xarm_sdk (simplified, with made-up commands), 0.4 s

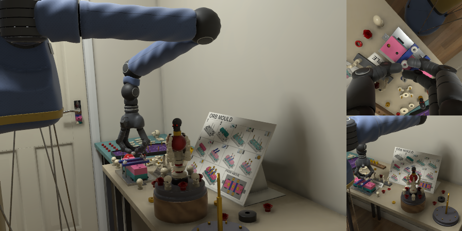R 467 60 115, 0 0 -100, -65 76 0, 4, tips 0 -16 159, 15 15 160, -15 6 159. Base. Camera 53 -1442 505, 37 92 -15, 92 -38 -5
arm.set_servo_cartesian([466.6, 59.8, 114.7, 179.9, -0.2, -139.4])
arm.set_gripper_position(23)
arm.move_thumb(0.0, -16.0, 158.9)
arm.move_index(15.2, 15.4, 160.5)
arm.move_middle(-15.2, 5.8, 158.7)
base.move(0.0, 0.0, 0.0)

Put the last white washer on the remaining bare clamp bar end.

arm.set_servo_cartesian([438.9, 115.4, 115.8, 179.7, -0.2, -139.3])
arm.set_gripper_position(0)
arm.move_thumb(0.0, -13.3, 157.2)
arm.move_index(15.2, 11.5, 158.7)
arm.move_middle(-15.2, 6.3, 158.7)
